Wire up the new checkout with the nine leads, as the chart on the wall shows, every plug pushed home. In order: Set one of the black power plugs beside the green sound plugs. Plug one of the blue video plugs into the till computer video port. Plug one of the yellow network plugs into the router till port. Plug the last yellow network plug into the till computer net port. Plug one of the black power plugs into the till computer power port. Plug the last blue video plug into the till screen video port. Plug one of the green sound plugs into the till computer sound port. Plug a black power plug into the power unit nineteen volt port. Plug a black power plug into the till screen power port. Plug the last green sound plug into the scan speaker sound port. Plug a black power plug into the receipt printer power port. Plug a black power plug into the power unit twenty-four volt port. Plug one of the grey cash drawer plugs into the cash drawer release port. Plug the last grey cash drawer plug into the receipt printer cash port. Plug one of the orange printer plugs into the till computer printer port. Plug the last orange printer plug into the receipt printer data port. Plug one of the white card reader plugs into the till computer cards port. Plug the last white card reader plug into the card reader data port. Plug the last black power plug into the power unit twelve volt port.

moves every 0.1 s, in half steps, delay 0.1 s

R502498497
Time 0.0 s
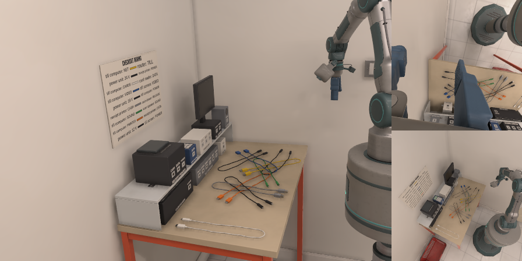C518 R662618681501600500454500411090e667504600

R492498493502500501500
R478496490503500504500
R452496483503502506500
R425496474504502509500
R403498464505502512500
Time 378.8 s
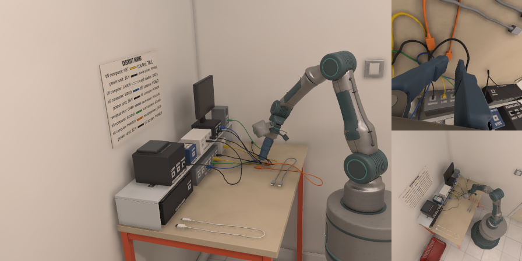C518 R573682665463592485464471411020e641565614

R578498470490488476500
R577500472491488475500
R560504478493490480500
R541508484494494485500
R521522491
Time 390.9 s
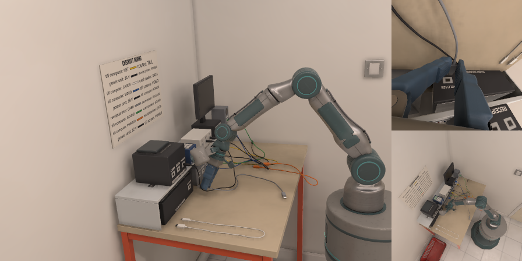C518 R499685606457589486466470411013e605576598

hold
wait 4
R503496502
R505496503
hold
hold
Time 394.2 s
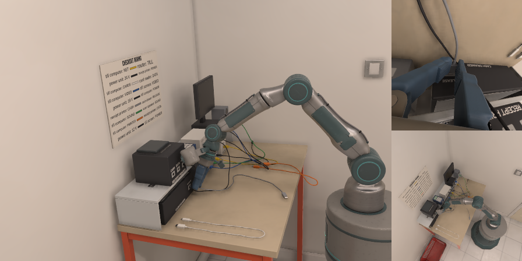C518 R489686609458590485467470410012e597583600

R482498508
R485498506
R488498505
R491498504
R494498503
hold
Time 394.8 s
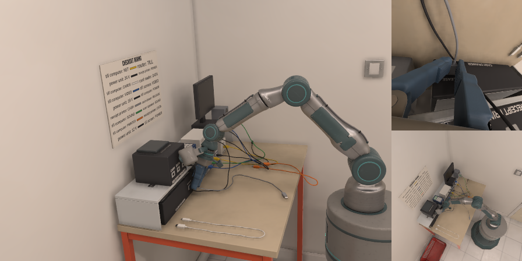C518 R488686610459590485467470410012e596584601

hold
R500498500
R504498500
R505498498
hold
hold
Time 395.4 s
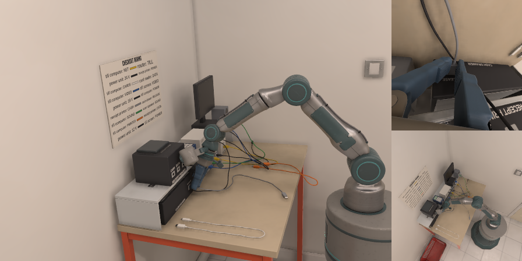C518 R488686610458589485468470410013e597583600

R504498500500500500510
R503498499500500500507
R505498498
R506498497500502500494
R505498498500502500478
R504498500500500500500
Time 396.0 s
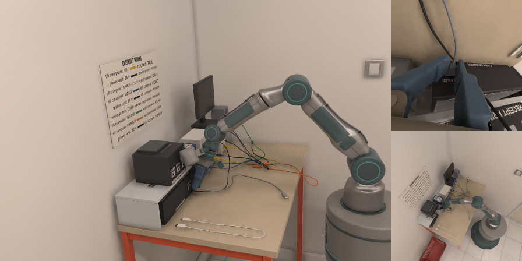C518 R488686609457589486467470411013e597582600

hold
hold
hold
R502498501502500501500
R499498502504500500500
R494498503506500501500
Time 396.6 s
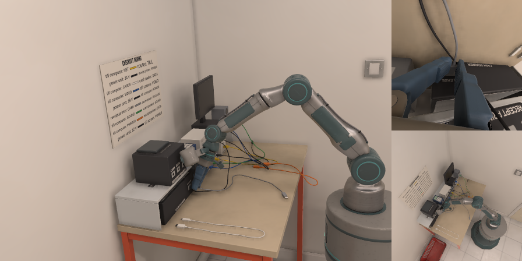C518 R488686610458590487467472410013e597582600

R491500504507500504500
R488500505
hold
R488498505496502503500
R488496505494502503500
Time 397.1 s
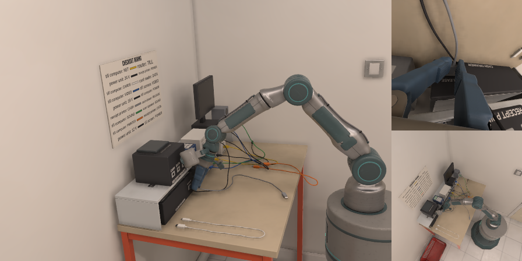C518 R488686609457589488467472410012e597583600

R488496505492500502500
R490496506492500502500
R488496505494502503500
R488498505
R488498505503502502500
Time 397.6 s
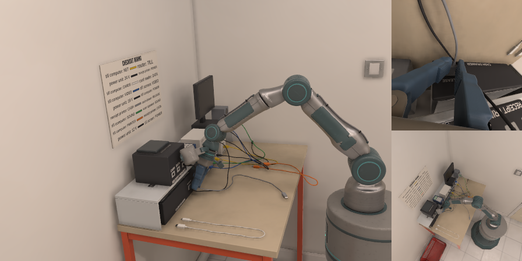C518 R488686609457589483467467412012e597583601

R488498505506500501500
R488498505506500501500
R491498504
R494498503
R496498503
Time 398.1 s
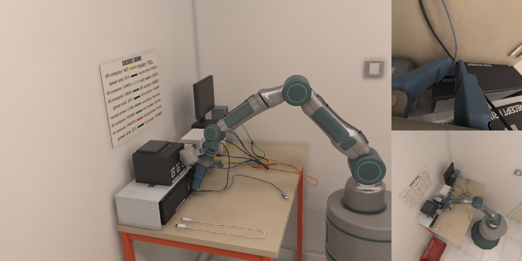C518 R488686610458589485467470411013e597583600

hold
R496498503502502501500
hold
hold
R496498503499500502510
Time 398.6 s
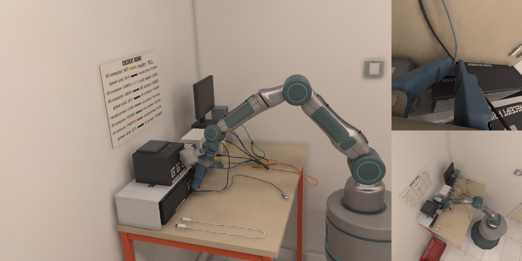C518 R488686610458589486467470411013e597583600

R496498503500500500509
hold
hold
R504496500
R510486499
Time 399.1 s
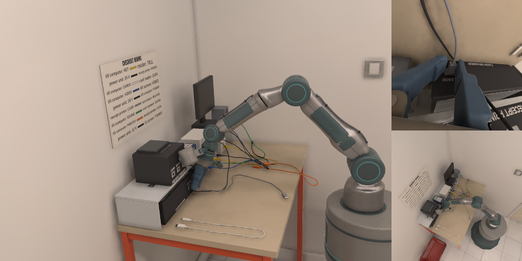C518 R487686610458590486467470411022e597583600

R517474498
R521460500
R521450503
R521442500
R518432496
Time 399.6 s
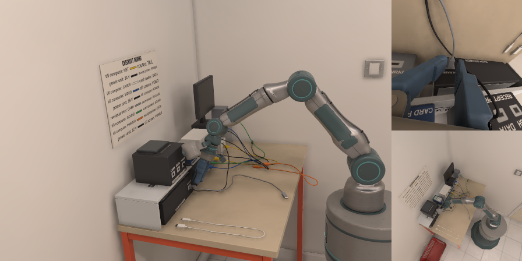C518 R492674609458589486467470411022e603578599

R520410493
R524392493
R525390491
R523402492
R516430495500500500500
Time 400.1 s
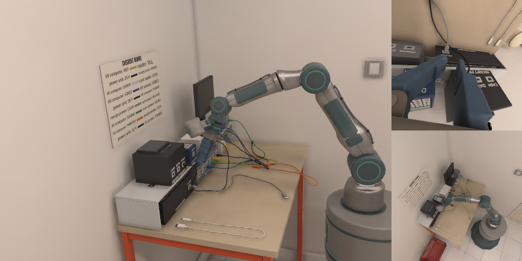C518 R497651608457589486467470411022e615571596

R511454497
R505478498
hold
hold
hold
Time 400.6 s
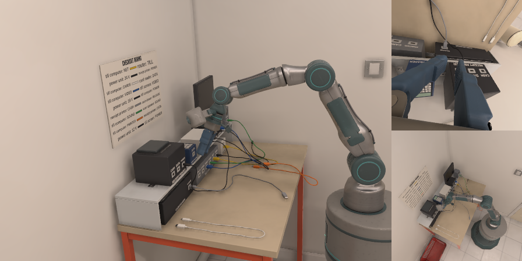C518 R498646607457589486467470411022e617570596

B500501500
B499509500
B497524500
B496539500
B495549500
